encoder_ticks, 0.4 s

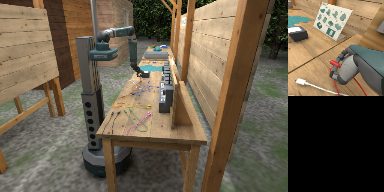R joints -56 76 102 -41 45, 331 462 910, -22 43 -88, 93 36 -6, 2, tips 18 34 106, 18 59 107, 6 45 63. Torso joints 915. Base. Camera 552 -1512 1509, -8 92 -39, 100 9 1
1412,2910,3214,1584,2560,2,18,34,106,18,59,107,6,45,63,915,0,0,2048

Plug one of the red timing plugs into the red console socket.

1547,2871,3314,1625,2839,0,20,45,101,20,49,102,6,45,63,915,0,0,2048
